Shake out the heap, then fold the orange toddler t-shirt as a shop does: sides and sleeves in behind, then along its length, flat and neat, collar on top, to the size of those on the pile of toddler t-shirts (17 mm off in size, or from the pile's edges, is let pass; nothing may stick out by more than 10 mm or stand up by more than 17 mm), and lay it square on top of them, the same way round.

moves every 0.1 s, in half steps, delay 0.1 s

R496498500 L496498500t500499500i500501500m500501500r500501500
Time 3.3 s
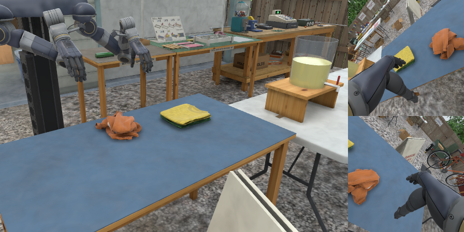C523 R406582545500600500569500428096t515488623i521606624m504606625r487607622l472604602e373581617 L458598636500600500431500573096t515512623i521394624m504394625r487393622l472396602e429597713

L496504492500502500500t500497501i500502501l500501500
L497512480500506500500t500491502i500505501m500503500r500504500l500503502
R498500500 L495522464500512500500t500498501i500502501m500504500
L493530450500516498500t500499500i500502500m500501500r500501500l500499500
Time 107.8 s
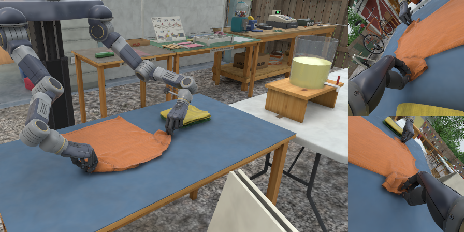C523 R429650479516598508587483545000t520545621i530555624m509553623r490542556l478542551e380595532 L504650556492598484540517590000t517450620i528445624m504449622r490457556l478459551e466602639

Rt502532480i490482492m497485491 Lm501515492
Rt501533480
Ri490482492 Lt503472482i491517493
Ri492480491m499484491 Lt503473483m501512493
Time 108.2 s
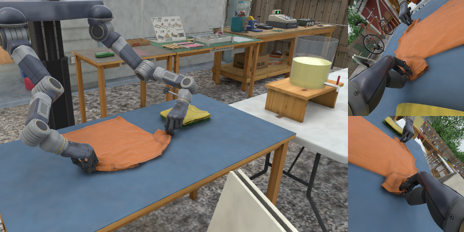C523 R429650479516598508587483545000t517546621i526557625m505553623r490543556l478542551e380595532 L504650556492598484540517590000t517448619i528445624m503450621r490457556l478459551e466602639

L498498500
Li493519491
Rt503532480i490483492
Li494521490
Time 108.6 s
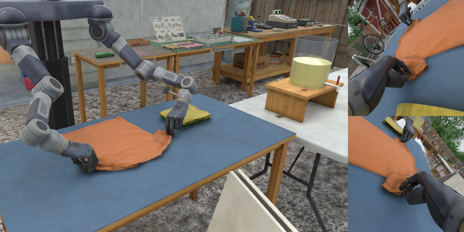C523 R429650479516598508587483545000t518547621i529553624m506553623r490543556l478542551e380595532 L504650556492598484540517590000t516448619i521441626m504450622r490457556l478459551e466602639

hold
hold
Ri491481491m499483491
Lt502475483m500505497
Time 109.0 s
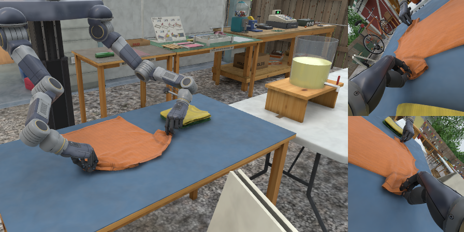C523 R429650479515598508587483545000t518547622i528554625m506553623r490543556l478542551e380595532 L504650556492598484540517590000t519447619i527441626m505458617r490457556l478459551e466602639

hold
hold
R496496500502502498500 L502496500498500500500
R494492498502504496500 L504490500496500502500
R490488494502504494500 L506486500494500502500
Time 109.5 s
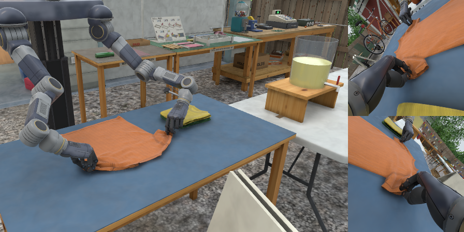C523 R428649478517598509588481544000t518547622i528554625m506553624r490543556l478542551e380595532 L504649556492598483540519590000t519447619i528441626m505458618r490457556l478459551e466602638

R488486492504506492500 L508486500492500504500
R488486488504508490500 L510488502490500504500
R488492488504508490500 L508490500490500504500
R488496490504510490500 L510496500492496504500
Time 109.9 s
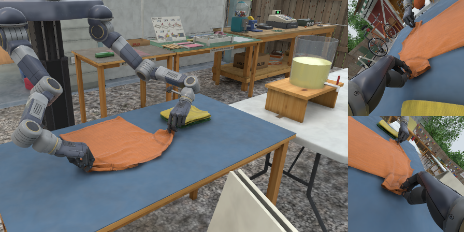C523 R426647475525596511589473538000t518547622i528554625m506553624r490543556l478542551e379595530 L507647555489596476539527588000t519447619i528441626m505458618r490457556l478459551e467601638

R488500490502510490500 L510500498492494504500
R490500490502508492500 L510500498492494502500
R490500490502508494500 L508500500492496502500
R492500492502506494500 L506500500494496502500
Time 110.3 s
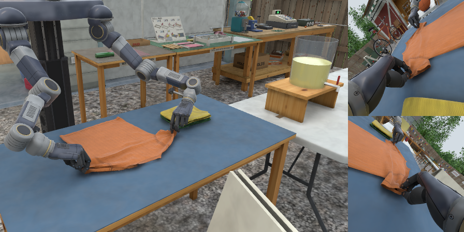C523 R425647473530595511589468532000t518547622i528554625m506553624r490543556l478542551e377596530 L509647555488595470536532588000t519447619i528441626m505458618r490457556l478459551e467601637

R494502496502504496500 L504500500496498502500
hold
hold
hold
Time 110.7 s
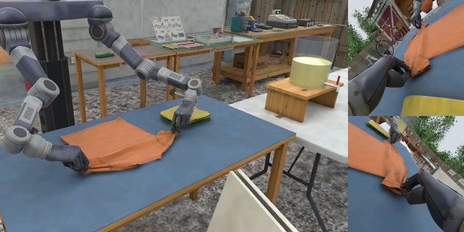C523 R425647472532594511589466530000t518547622i528554625m506553624r490543556l478542551e377596529 L510647554487594468535534587000t519447619i528441626m505458618r490457556l478459551e467600637

R496498504 L496500502
R496500506 L494500502502502500500
R498502510498500502500e510498506 L490500502
R498504512e510500510 L488502502502504498500
R498504512500500502500 L488504502504506498500
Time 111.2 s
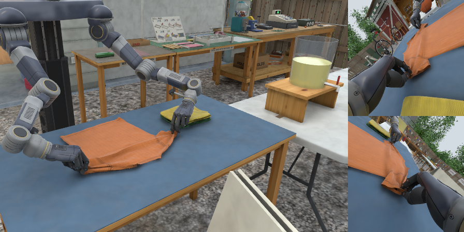C523 R424648474531594510589467530000t518547622i528554625m506553624r490543556l478542551e378597531 L509648554487594469536533587000t519447619i528441626m505458618r490457556l478459551e467601637

R498504512500500504500 L488502502
R498502510 L490500502502502498500
R498500506 L492500502
L494498502500502500500
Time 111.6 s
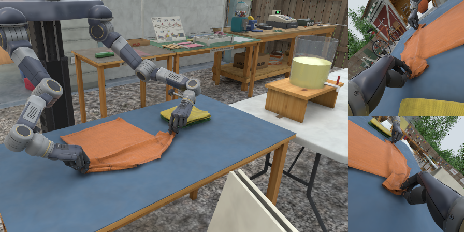C523 R424649476530595510590469530000t518547622i528554625m506553624r490543556l478542551e379598533 L507649555488595472539531587000t519447619i528441626m505458618r490457556l478459551e467601637

R498500502
L498498500
hold
R498498502
